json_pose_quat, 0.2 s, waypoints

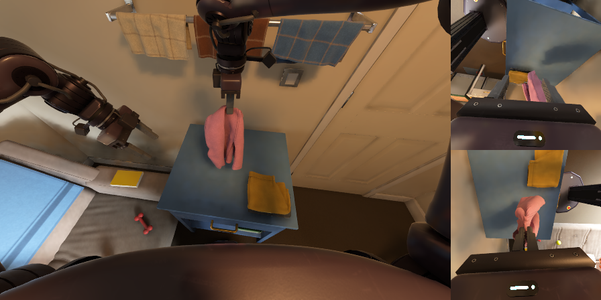R 508 -20 412, 1 0 -100, -100 4 -1, 4. L 429 231 335, 0 -50 -86, 100 0 0, 70. Base. Camera 130 1 704, 60 -1 -80, -2 -100 0
{"right": {"position": [0.508, -0.020, 0.412], "rotation": [0.002, -0.694, 0.720, -0.002], "gripper": 0.004}, "left": {"position": [0.429, 0.231, 0.335], "rotation": [0.183, 0.683, 0.683, -0.185], "gripper": 0.070}, "base": [0.000, 0.000, 0.000]}

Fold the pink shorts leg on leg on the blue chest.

{"right": {"gripper": 0.000}}
